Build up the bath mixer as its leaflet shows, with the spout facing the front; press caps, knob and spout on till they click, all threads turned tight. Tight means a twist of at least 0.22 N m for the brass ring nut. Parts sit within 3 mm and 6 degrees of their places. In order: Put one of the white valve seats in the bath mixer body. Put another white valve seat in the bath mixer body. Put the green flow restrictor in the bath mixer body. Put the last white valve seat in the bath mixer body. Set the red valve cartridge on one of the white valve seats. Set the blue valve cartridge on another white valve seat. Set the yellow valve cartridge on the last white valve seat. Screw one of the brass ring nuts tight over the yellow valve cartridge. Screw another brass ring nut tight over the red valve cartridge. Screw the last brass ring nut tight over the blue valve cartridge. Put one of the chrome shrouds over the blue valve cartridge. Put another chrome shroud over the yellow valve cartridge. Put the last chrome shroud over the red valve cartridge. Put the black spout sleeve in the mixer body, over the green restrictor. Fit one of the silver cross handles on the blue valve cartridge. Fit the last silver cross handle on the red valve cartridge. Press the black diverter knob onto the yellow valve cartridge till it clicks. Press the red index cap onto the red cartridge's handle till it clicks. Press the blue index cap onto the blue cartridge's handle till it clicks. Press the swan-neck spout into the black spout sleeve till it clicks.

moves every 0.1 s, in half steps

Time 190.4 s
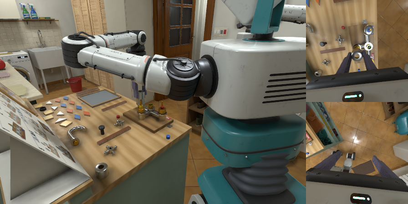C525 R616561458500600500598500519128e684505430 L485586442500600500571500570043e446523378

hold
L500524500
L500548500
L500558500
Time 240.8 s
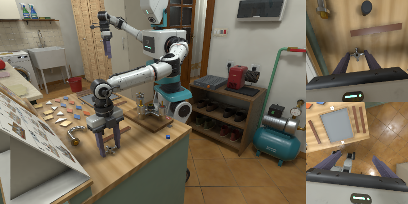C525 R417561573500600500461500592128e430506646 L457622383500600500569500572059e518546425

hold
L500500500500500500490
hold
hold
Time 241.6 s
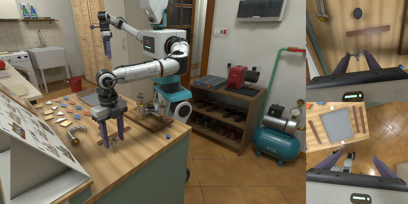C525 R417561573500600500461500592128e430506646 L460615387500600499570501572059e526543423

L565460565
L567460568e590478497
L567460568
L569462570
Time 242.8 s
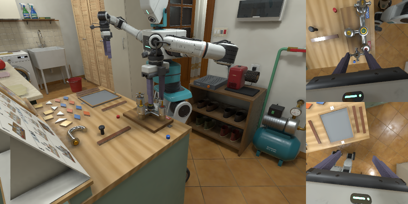C525 R417561573500600500461500592128e430505646 L506588433500600498571501570059e578536433

L548480547e537510523
L531496532
L516504516
L506506506
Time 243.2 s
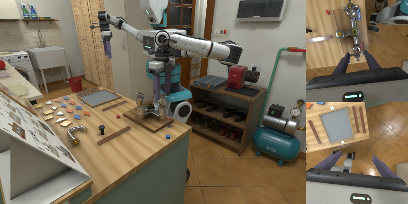C525 R417561573500600500461500592128e430506646 L512587439500600499571500570059e584537437

hold
hold
hold
L500508500
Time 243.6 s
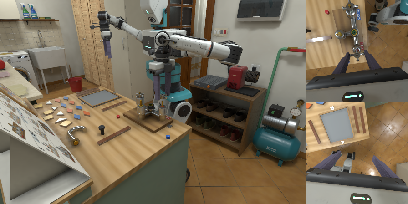C525 R417561573500600500461500592128e430506646 L512587439500600500571500570059e584537437

L500518500
L500528500
L500534500
L500536500
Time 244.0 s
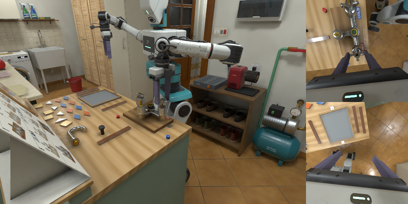C525 R417561573500600500461500592128e430506646 L511593439500600499571500570059e586537438

L501534502
L501520502
hold
hold
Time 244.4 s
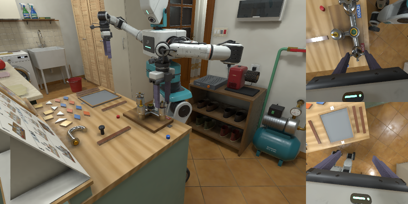C525 R417561573500600500461500592128e430506646 L511598439500600499571500570059e586536439

L501500502502500499511
hold
hold
hold
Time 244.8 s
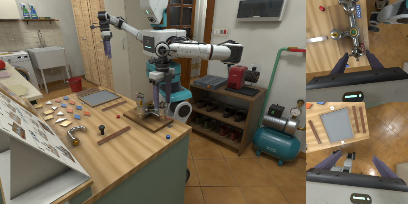C525 R417561573500600500461500592128e430506646 L512598439501600500571499570070e586536439

hold
hold
hold
hold
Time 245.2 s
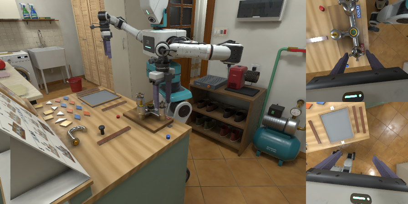C525 R417561573500600500461500592128e430506646 L512598439501600500571499570070e586536439

L499472498
L493448497500498500474
L470444491500490500500
L443454480500482500500
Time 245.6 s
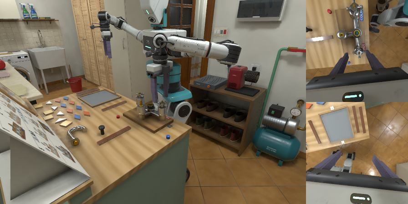C525 R417561573500600500461500592128e430506646 L507588437500600500567500574070e582536436

L422478473500474500500
L408502470500470500500
L402512469498468501500
L401512468498468501500
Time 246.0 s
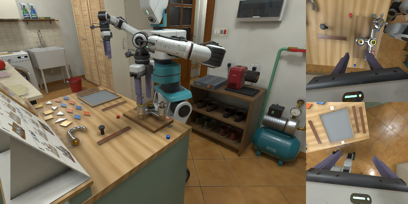C525 R417561573500600500461500592128e430506646 L487588431501600501549499587053e562537426

Re500498500 L403512467498468501500e411498478
L403512467497468502500e413494486
L402510465497466502500
L403512467499466503500
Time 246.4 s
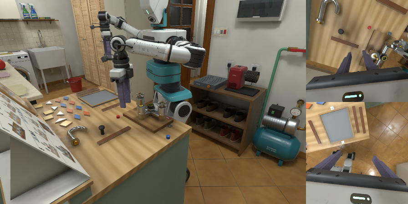C525 R417561573500600500461500592128e430505646 L469590425501600501529499596044e542536422

L403514467499468503500
L403514467497468502500
L407518469497470502500
L416528472498472501500
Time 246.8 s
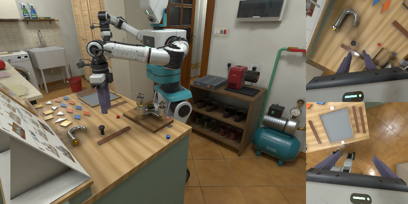C525 R417561573500600500461500592128e430505646 L445594417501600501503499600044e521537424

L444548478498480501500
L471564486497490502500e483516507
L491562494
L498552497
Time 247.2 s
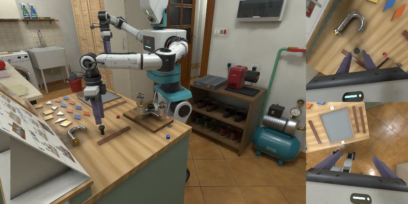C525 R417561573500600500461500592128e430505646 L440606415501600500495500600044e513541427

L501534497
L502516499
L502504499
hold
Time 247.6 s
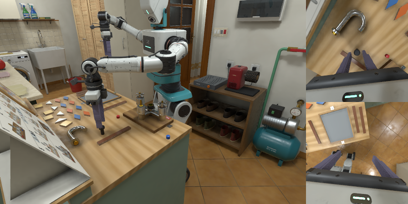C525 R417561573500600500461500592128e430505646 L440610415500600500496500600044e514543427

hold
hold
L500516500
L500530500
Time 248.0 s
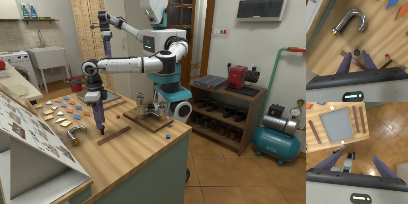C525 R417561573500600500461500592128e430505646 L440612415500600500496500600044e514543427

L500534500
L500528500
L500518500
hold
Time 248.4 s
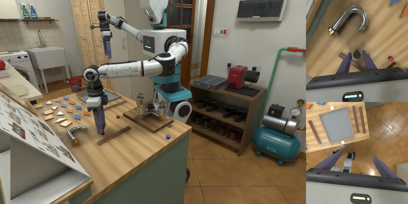C525 R417561573500600500461500592128e430505646 L440617415500600500496500600044e514545427

hold
L500500500500500500475
hold
hold
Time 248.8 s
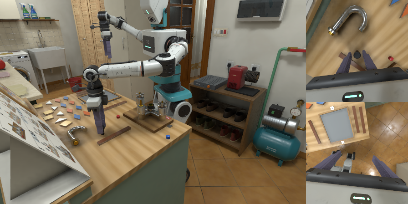C525 R417561573500600500461500592128e430505646 L440617415500600500496500600044e514545427

hold
hold
hold
hold
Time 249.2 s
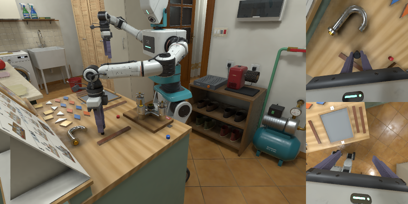C525 R417561573500600500461500592128e430505646 L440617415500600500496500600027e514546427

hold
L506476506500498500490
L517452510500496500500
L540442524500492500500
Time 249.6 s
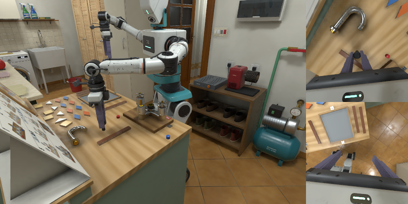C525 R417561573500600500461500592128e430505646 L442610417500600499493501600026e516544426

L562446538502488499500e565476482
L572446543502486499500
L576446545502486499500
L576448545502484499500
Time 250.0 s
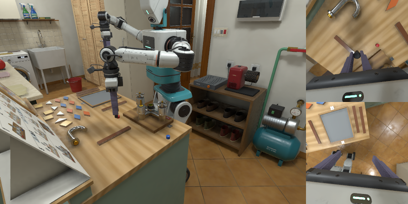C525 R417561573500600500461500592128e430506646 L458598426499600499483501599026e531539423

L575448546502484499500
L575446546503486498500
L575446546503486498500
L573448545501484497500
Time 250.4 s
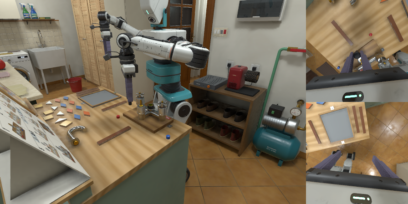C525 R417561573500600500461500592128e430506646 L474587436499600499472500596026e545537423

L570452542501486497500
L553470532503490498500
L536490521503492498500
L519502511
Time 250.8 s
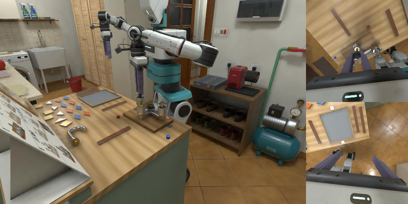C525 R417561573500600500461500592128e430506646 L484582442500600500465500594026e554536424

L505506504
hold
hold
hold
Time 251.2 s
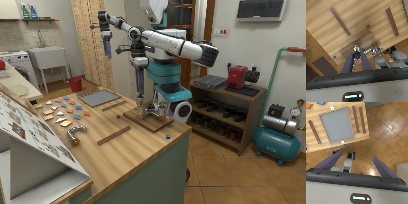C525 R417561573500600500461500592128e430505646 L485582442500600500465500594026e554536424

L500508500
L497518499
L499528498
L500534500
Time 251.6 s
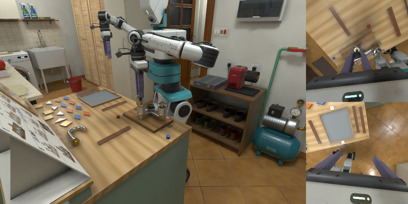C525 R417561573500600500461500592128e430505646 L485587442501600500465500594026e555536424

L501538502
L500536500
L500528500
L500522500
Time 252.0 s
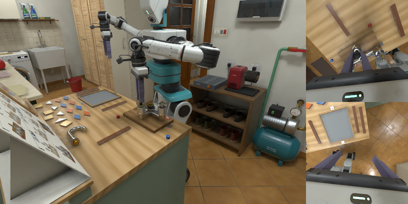C525 R417561573500600500461500592128e430505646 L485593442500600500465500594026e556537424

hold
L500516500
hold
hold
